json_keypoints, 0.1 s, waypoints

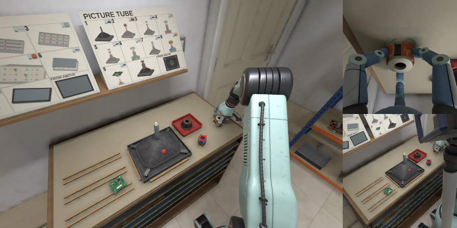R 425 -438 38, 23 0 -97, 49 86 12, 52, tips 0 -33 147, 29 17 147, -30 17 147. Base. Camera 47 165 662, 63 -40 -67, -54 -84 0
{"arm": {"points": [397.5, -438.4, 155.1, 407.3, -469.1, 34.1, 442.4, -407.4, 42.4], "thumb": [0.0, -33.0, 146.7], "index": [28.9, 17.2, 146.5], "middle": [-30.0, 17.4, 146.9]}, "base": [0.0, 0.0, 0.000]}

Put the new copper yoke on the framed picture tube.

{"arm": {"points": [397.3, -438.2, 154.9, 412.0, -461.0, 35.1, 437.8, -415.6, 41.1], "thumb": [0.0, -14.6, 140.4], "index": [7.7, 4.5, 137.4], "middle": [-7.3, 4.0, 137.6]}, "base": [-0.3, 0.0, 0.000]}
